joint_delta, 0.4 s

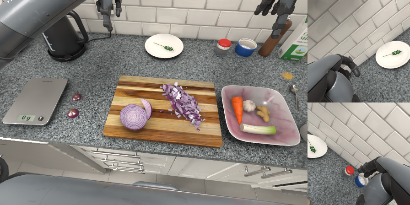R joints 51 80 -25 121 73 -87 50, 567 -265 284, 0 0 -100, 100 0 0, 96, tips 17 -13 122, 29 106 124, 6 107 125, -18 107 121. L joints 55 62 -31 118 58 -94 55, 594 190 246, -1 -1 -100, -100 -1 1, 39, tips 17 -7 120, 27 -79 113, 6 -44 75, -13 -40 67. Torso joints 676. Camera 121 7 508, 55 6 -84, 10 -99 0

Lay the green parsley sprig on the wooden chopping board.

R500500500499500501499500 L558379391344406567496476t500482487i499514496m500500500r500500500
